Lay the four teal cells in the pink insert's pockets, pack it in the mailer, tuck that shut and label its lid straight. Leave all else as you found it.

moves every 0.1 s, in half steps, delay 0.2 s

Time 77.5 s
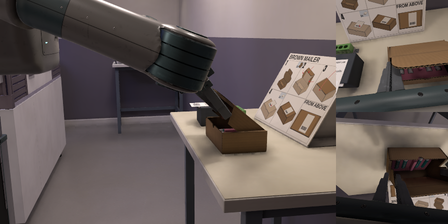C511 R541553513556578528491472595020e501507408 L542560565573568508513499401002e478491639

R494486485540498536500e461492424
R494486485540498536500e462492433
R495484488542498534500e461498437
R495484491542498534500
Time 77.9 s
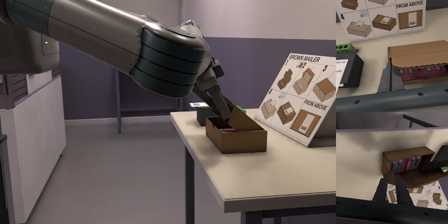C511 R540552511540579546497451587020e495506396 L542560565573568509513499401002e478491639

R495484493542498534500
R495484496542498534500
R496484499542498537500
R496482502542496534508
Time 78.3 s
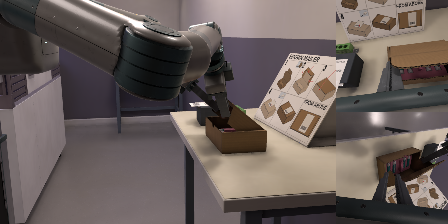C511 R539550509525574563507434575020e490506388 L542560565573568509513499401002e478491639

R497480503542498534500
R496480505542498534500
R496482507542498534500
R496482507542498534500
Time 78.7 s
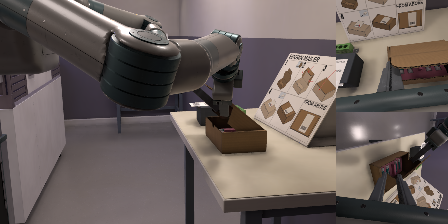C511 R539548509511562578520422560028e486510385 L542560565573568509513499401002e478491639

R496482507542498534500
R496480507540498536500
R498480506542498537500
R496480507542496537500
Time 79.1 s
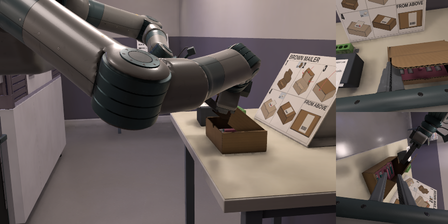C511 R539545510500545589534416543028e482518387 L542560565573568509513499401002e478491639

R498480506542496534500
R499478504542498534500
R499478507542498534500
R500480513540498533500
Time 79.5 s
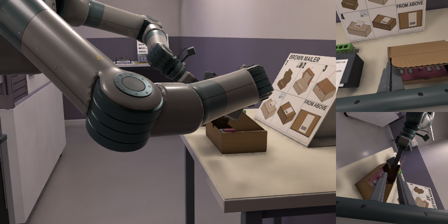C511 R539542511490522597552418523028e479527392 L542560565573568509513499401002e478491639

R497484539531498525500
R492488563522498518500
R491492570511500509500
R490496559
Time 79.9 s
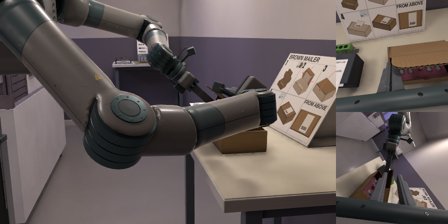C511 R539540514488504599563423511028e478535399 L542560565573568509513499401002e478491639

R494498536
hold
hold
hold
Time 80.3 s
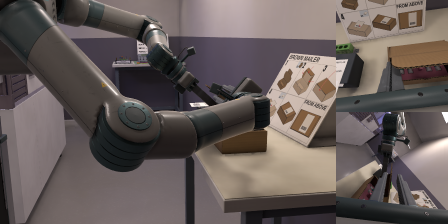C511 R538539523488500599565425508028e479537403 L542560565573568509513499401002e478491639

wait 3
R499498502
hold
hold
R499498502500500500472
hold
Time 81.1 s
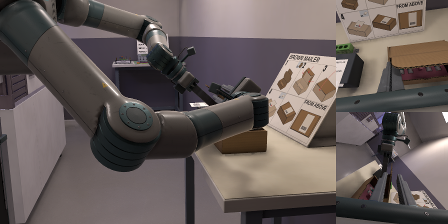C511 R538539524488500599565425508028e479537404 L542560565573568509513499401002e478491639

hold
R498498499
L498500499500500500512
hold
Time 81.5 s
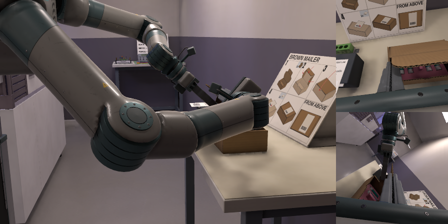C511 R538540524488500599565425508002e479537404 L542560565573568509513499401002e478491639

L498498499
hold
L493492499
L486486499
R497500500498500499500 L473474501502502501500
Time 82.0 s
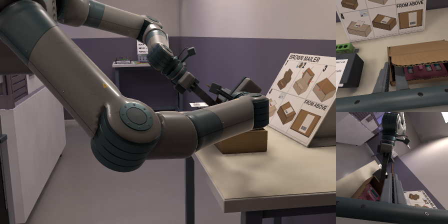C511 R538539524488500599565425508002e479537404 L542560565573568509513499401014e478491639

R497502500499500494500 L460462508503506503500
R494504501500500487500 L455454523509514505500
R493508499502500478500 L462456546514524509500e453440560
R491512498503502468500 L473456555518534512500e444424565
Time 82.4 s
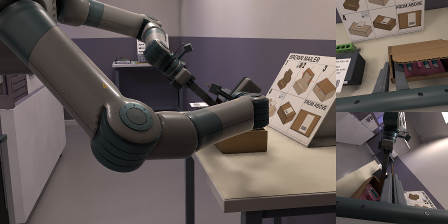C511 R537540524488500599563422508002e479538404 L536555566572569508509501400014e477489642

R490514500503502458500 L485454550523540516500
R491516498504502451500 L493448531523544516500
R491518498505502447500 L500442513524544517500
R493516496505502447500 L504442498524544517500
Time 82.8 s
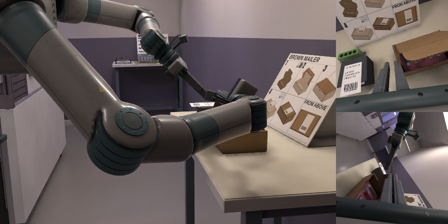C511 R536542523488500599548413506002e476540405 L534549573568573502491511401014e469477651

R494516498506502445500 L506444487524544517500
R494516498506502445500 L508456475524544517500e517428486
R496516499504502444500 L507468459524544517500e533436473
R496516499504502444500 L508482447526544516538e548444457
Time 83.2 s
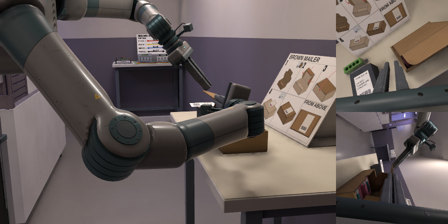C511 R535544523488500599523403502002e474543406 L535541572561579497467522408014e468466652

R498516499504500444500 L508492434526544516500e560454443
R498516499504500444500 L507500428526544516500e565458434
R500514500506500445500 L508502427524544517500e565460427
R500514500506500445500 L507502425524544517500e564462426
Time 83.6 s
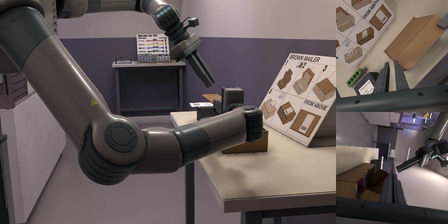C511 R535548523488500599491400499002e472546409 L537540562552586494442530424014e476458645

R503514500506500445500 L507502425523544516500e561464423
R504514501506502445500 L506502427523544516500e559468419
R504516501506502445500 L507502428523544516500e558468410
R504514501506502445500 L507502428524544517500
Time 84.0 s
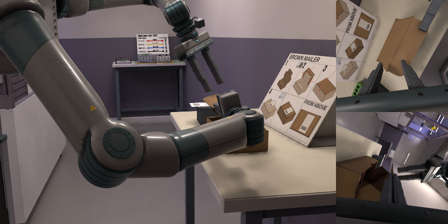C511 R536550523488500599464407496002e471549412 L539540551542590495424532444052e485452633

R506514499506500445500 L507502428526544516500
R507512501505500447500 L507502428526544516500
R507510501505500453500 L507502428524544515500
R504508501503500461500 L506510433521540515500
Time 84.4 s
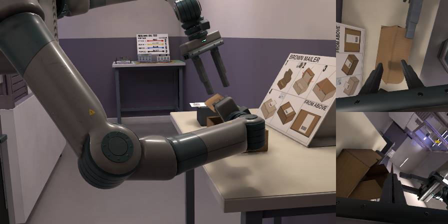C511 R537552523488500599442419493002e470550415 L540541542534594498412531464052e493447620

R504504501503500471500 L506526443518534512500
L504536457515526510500
R499498502499500494500 L500540474
R496496502499502507500 L500532487
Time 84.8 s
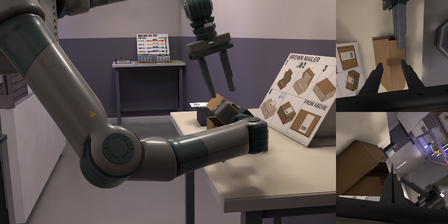C511 R538554523488500599429430492002e470551417 L541544533527596502405527485052e500447607

R493492499498500519500
R490490500496500530500
R487486500497500539500
R487486500496500543500
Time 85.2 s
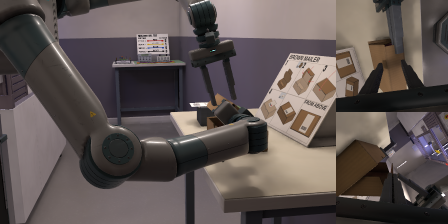C511 R538553523489500599437423493002e470551416 L542548531526597503404526489052e501450604

R488486498494500542500
R490486500496500536500
R493490499497500526500
R494492501497498516520
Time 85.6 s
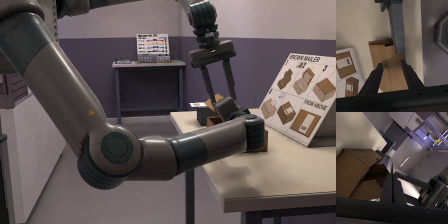C511 R536551523489500599455411495002e470550413 L542548531526597503404526489052e501450604

hold
hold
hold
R499500494
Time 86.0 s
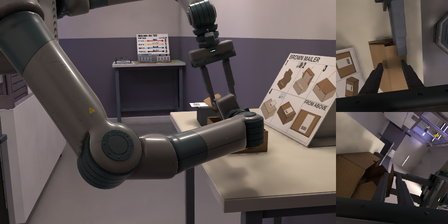C511 R536550523489500599459409495022e470549412 L542548531526597503404526489052e501450604

R500498484
R504498464
R508498440499502502500
R526500433491502505500
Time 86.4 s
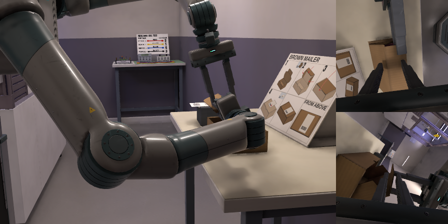C511 R536550520488500599459409496022e470549411 L542548531526597503404526489052e501450604

R554500446477506512500
R579500467466506516500
R592500482458508520500
R597504492454510522500
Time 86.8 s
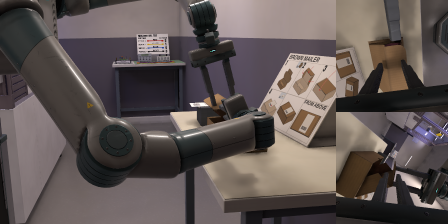C511 R543551513490508599464407504022e474543406 L542548531526597503404526489052e501450604

R598508500451510522500
R595518513451510522500
R592528529451510522500
R587542551452510520500 L499500502
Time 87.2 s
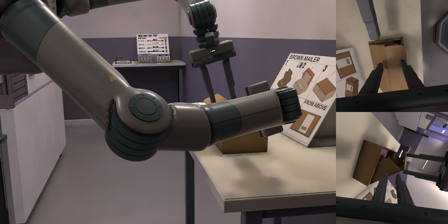C511 R558552512492531595475407528022e488530408 L542548531526597503404526489052e501450604

R584556571452512520500
R571568590456510518478
R556578603462508515500
R531578603470506511500
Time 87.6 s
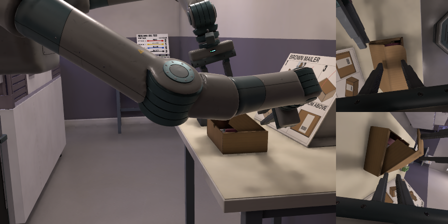C511 R572562523491553584489416552000e501519425 L542548531526597503404526489052e501450604

R507572596
R487556572
R473536542
R472518518
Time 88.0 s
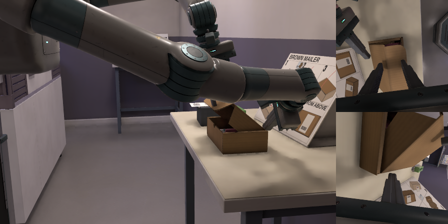C511 R575572536490561579493421561000e506515445 L542548531526597503404526489052e501450604

hold
R487500500
hold
hold
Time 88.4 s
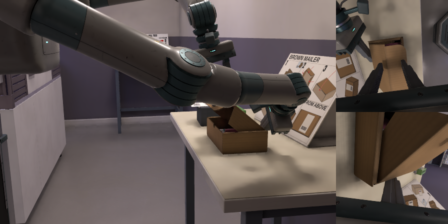C511 R572574538491562578493421561000e505517444 L541548531526597503404526489052e501450604

hold
L504506501
L512514502500502500500e505510491
L522526502
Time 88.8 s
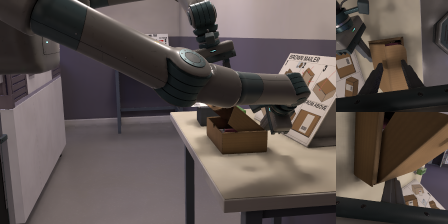C511 R572574539491562578493421561000e505517444 L542549531525597503404526489052e501450604

L529532503500502503500
L529540503
L524542502500500500500
L512546502501500493500
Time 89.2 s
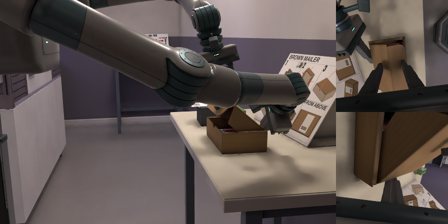C511 R572574539491562578493421561000e505517444 L545552531524597503403524490052e502453603

L502546501500500487500
L493546499501500483500
L486542499501500486500
L478536498501500496500
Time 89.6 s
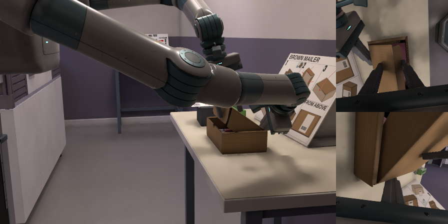C511 R572574539491562578493421561000e505517444 L547559532528596503405528490053e503457602

L476528498501500508500
L478520498498500519500
R496498502 L483514499498500524500e504512493
L486512499496500527500e502510494
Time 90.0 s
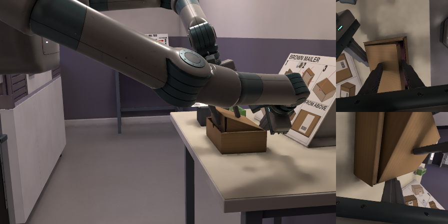C511 R572574539491562578493421561000e504518444 L544563531528596503405529490054e503460602

L488510498497500529500
L491512498497500529500
L493512499498500527500
L493516499497500526500
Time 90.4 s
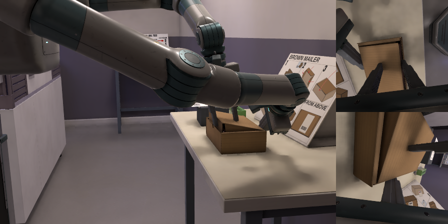C511 R571574539491562578493421561000e504518444 L543565531515599502402515490054e504460601

L494518498497500526500
L496518499496500520500
L496514499497500516500
L496510499498500512500
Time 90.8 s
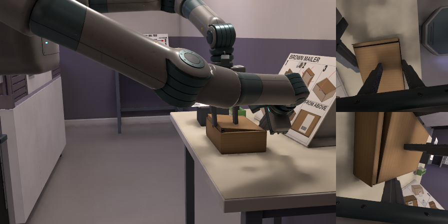C511 R572574539491562578493421561000e504518444 L542566531503600501401503490054e504464600

hold
hold
hold
hold
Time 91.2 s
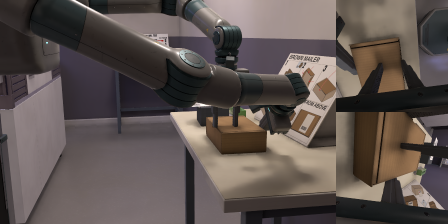C511 R572574539491562578493421561000e505518444 L542567531499600500401499490052e504465599

R502490494500502500500 L496492499
R510480485500504500500 L497478500
R513462462498502499500 L493452505496496502500
R514450439497498495500 L491432511492490504500
R505446431492486488500 L483440524485480506500
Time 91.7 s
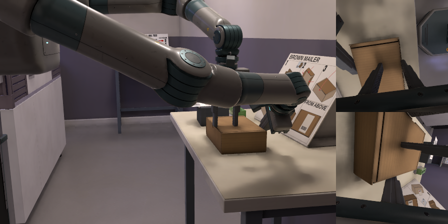C511 R573571536492562578493422562000e505517442 L542564532498600499401498489052e504464600

R494450441484476482500 L475460539477472509474
R487460459479466475500 L471484551471466513500e459518601
R482468475476462473500 L471494557467462515500e451524607
R480474483474462471500 L472500560467460515500
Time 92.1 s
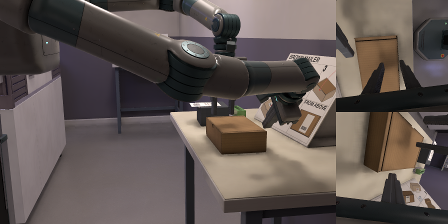C511 R573564527490569572478428566000e507511435 L539558537494599487403491476026e500462611

R479478488473462470500 L472498560466460513500
R480478486474462468500 L471498557466460513500
R479478488474460468500 L471498557466460513500
R480476486476460470500 L471498557466462516500
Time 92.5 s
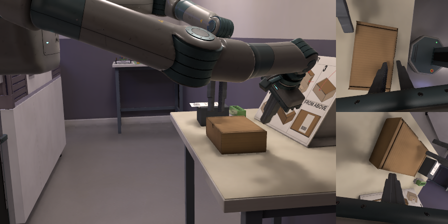C511 R571561525488579560454442568000e509505434 L535558546492594468411479459026e490466628

R482478488474462471500 L473498558467462515500
R483478486474462471500 L475498559467462515500
R482480488474462471500 L476498558466460513500
R482480488474460471500 L476496558466460513500
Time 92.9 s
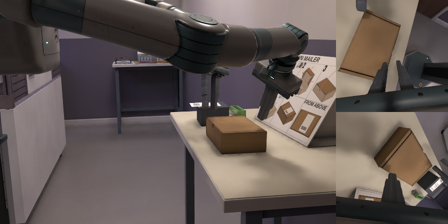C511 R569558524490587548435458564000e511499434 L532558554493588453422466448026e478472643

R483484486473460470500 L476496558466460513500
R485486487474462468500 L477494559466460513500
R486492486474462468500 L477494559466460513500
R486492486476462470500 L477494559467460515500
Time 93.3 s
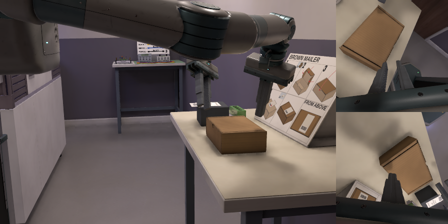C511 R566556522497594534418478553000e513493434 L528557563499578437437451440026e464478654

R486494486474462471500e505482509 L477494559467460515500
R486494486474462471500 L479494560467460515500
R487494487474462471500 L479494563466462513500
R487494487476460470500 L479496563466460513500
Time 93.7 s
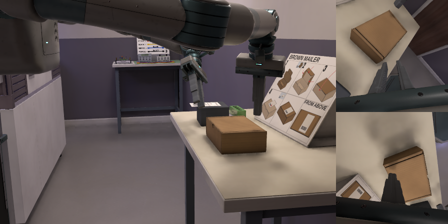C511 R564555520508598520406501534000e514490434 L525557573510564424456434439026e450482662

R487492487476460470500 L479494563466460513500
R487492487474462468500 L481494564466460513500
R486492489474462471500 L481494564466460513500
R489492491476466473500 L481494564466460513500
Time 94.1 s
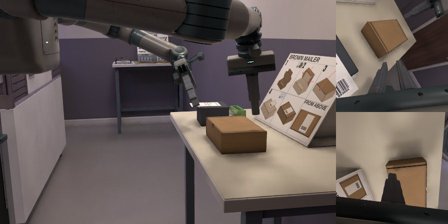C511 R563554519519597512403517515000e514486433 L522556582521552417472422444026e436486668

R491492492479468475500 L481494564467460515500
R492494494484476482500 L482494566467460515500
R492496494487482487500 L481496567469460513500
L483496568467460512500
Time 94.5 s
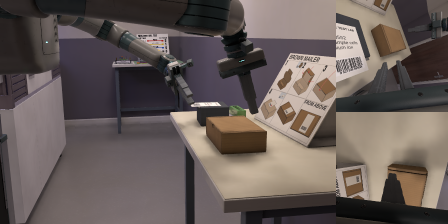C511 R562554518531595505405531496000e515483434 L519556592535539415489412454026e424487671

L481494570467460512500
L481496570466460513500
L481496570466460513500
L481496570466460513500
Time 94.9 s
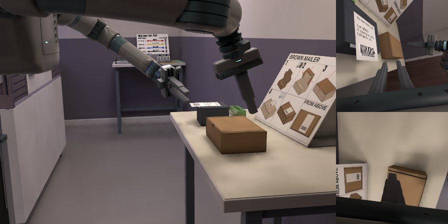C511 R561553518534594503406534491000e515483434 L516555604552526419505404472026e415486672

L481496570469462513500
L484496567470464511500
L486496558473468511500
L487498544480474509500
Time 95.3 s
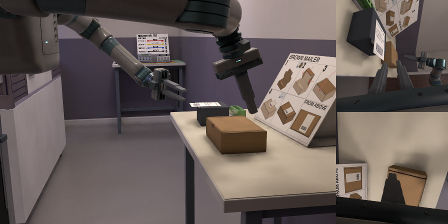C511 R561553518534594503406534491000e515482434 L514555614565518426514402489026e409484673

L490498531485482506500
hold
hold
hold
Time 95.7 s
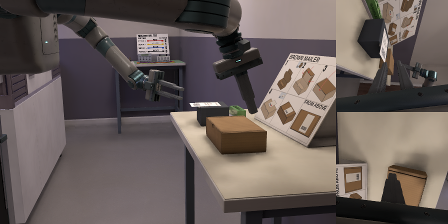C511 R561553518534594503406534491000e515483434 L513555620572514432519402500026e406483674

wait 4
R498496496 L497496497
hold
hold
L501504493
L505514488
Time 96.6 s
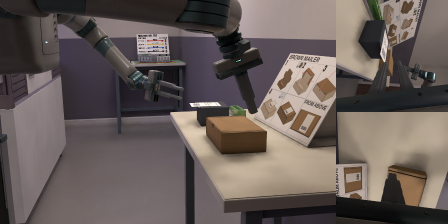C511 R561553518534594503406534491000e515482434 L512555620573513433519402501026e406483674

L516532477e529532493
L527546468500498500500
L541544456
L549534450
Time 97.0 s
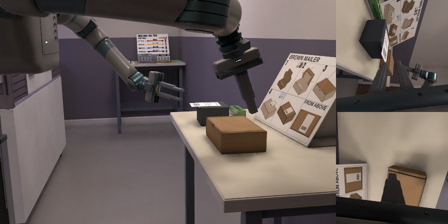C511 R561553517534594503406534491000e515482434 L514558619573513432519402501026e409486673

L545518454
L535508464
L519502477
hold
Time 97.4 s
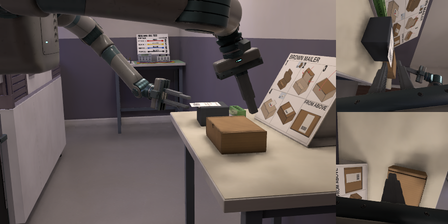C511 R561553517534594503406534491000e515482434 L521564612573513433519402501026e415493671

hold
hold
hold
L498498499500500500474
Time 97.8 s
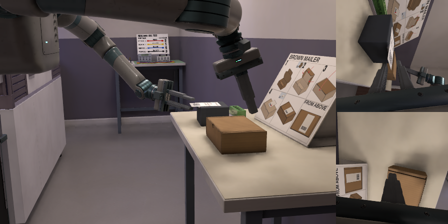C511 R561553517534594503406534491000e515482434 L523564610573513433519402501026e416494671

hold
hold
hold
L496496499
L493490499
